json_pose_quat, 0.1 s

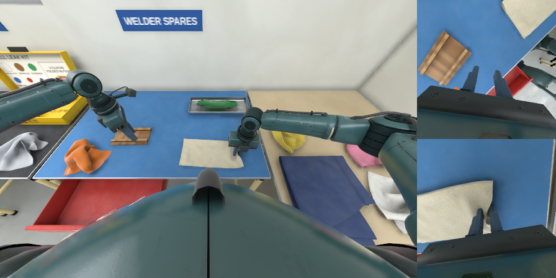R 440 -129 813, 1 7 -100, -8 -99 -7, 15. L 447 288 936, 1 -18 -98, -87 -49 8, 34. Base. Head 0 52. Camera 105 0 1336, 62 0 -78, 0 -100 0
{"right": {"position": [0.440, -0.129, 0.813], "rotation": [0.036, -0.999, 0.039, -0.003], "gripper": 0.015}, "left": {"position": [0.447, 0.288, 0.936], "rotation": [0.075, 0.862, -0.499, 0.047], "gripper": 0.034}, "base": [0.000, 0.000, 0.000], "head": [0.000, 0.899]}

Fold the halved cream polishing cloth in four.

{"right": {"position": [0.439, -0.128, 0.811], "rotation": [0.036, -0.999, 0.038, -0.003], "gripper": 0.009}}
